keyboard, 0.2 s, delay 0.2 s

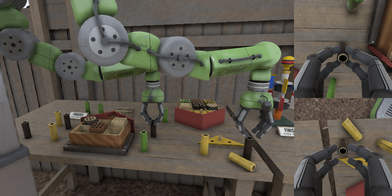R 353 298 563, 0 100 0, -99 0 16, 22, tips 18 -19 147, 18 19 146, -18 19 146, -18 -19 146. L 20 325 736, 0 100 0, -99 0 17, 10, tips 18 13 146, 18 -13 147, -18 -12 147, -18 13 147. Base. Camera 404, -1 29 96, 100 2 0

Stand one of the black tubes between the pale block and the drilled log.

L> x10 thumb 0 3 0 index 0 3 0 middle 0 -1 0 ring 0 -2 0
